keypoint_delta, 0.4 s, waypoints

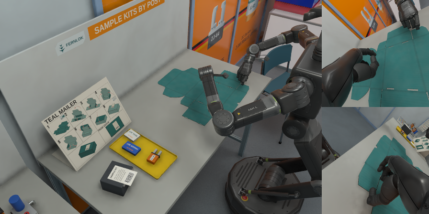R 529 1098 1461, -5 99 -10, -50 -11 -86, 30, tips 16 16 107, 16 78 107, 6 43 74, -10 40 66, -22 39 59. L 258 976 1297, 5 98 18, -18 19 -97, 0, tips 32 -78 95, 29 -109 121, 6 -41 64, -10 -37 59, -22 -38 54. Base. Camera 1125, -1 66 75, 100 2 0

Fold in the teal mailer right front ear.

R500500500502501504498500497t500499500i500500500m500500500r500500501l500500500 L504586493500500504507499502t500500500m500500500r500500501l500500500 B500500500
